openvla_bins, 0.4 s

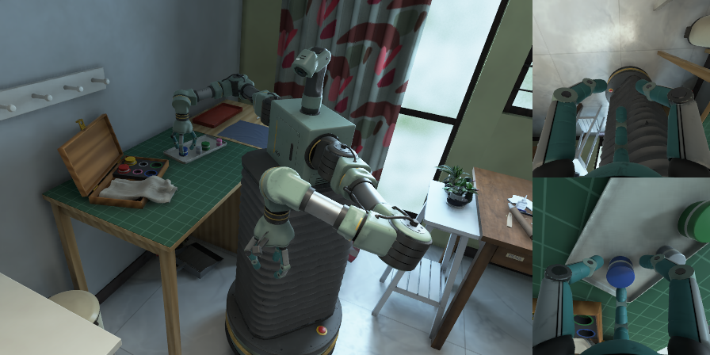R -396 -140 1692, -9 85 51, 88 31 -36, 59, tips 0 -37 147, 33 19 147, -32 19 147. L 10 219 891, -9 86 51, -99 -5 -9, 48, tips 0 32 146, 28 -16 147, -28 -16 147. Base. Camera 817, 8 -86 -51

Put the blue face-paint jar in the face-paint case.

128 128 129 128 128 128 84 128 133 128 124 126 128 132 126 128 128 128 128 128 128 128 87 128 128 128 128 128 128 128 128 128 128 128 128
